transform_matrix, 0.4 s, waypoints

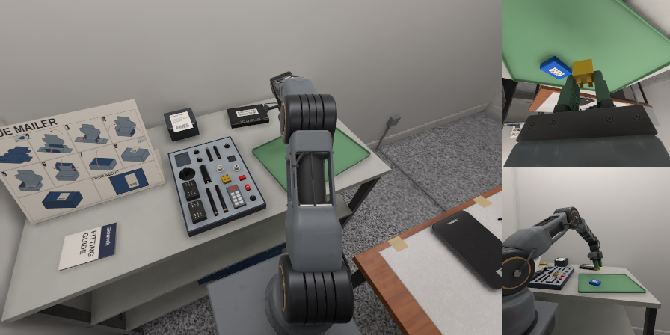R 559 -251 103, -23 -26 -94, 74 -67 1, 27. Base. Head -21 50. Camera 12 139 672, 60 -23 -77, -36 -93 0
matrix: 0.633 0.740 -0.229 0.559 0.692 -0.673 -0.261 -0.251 -0.347 0.007 -0.938 0.103; gripper: 0.027
base: 0.000 0.000 0.000
head: -0.372 0.878

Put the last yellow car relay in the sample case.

matrix: 0.860 0.398 -0.319 0.563 0.371 -0.917 -0.144 -0.146 -0.350 0.005 -0.937 0.102; gripper: 0.001
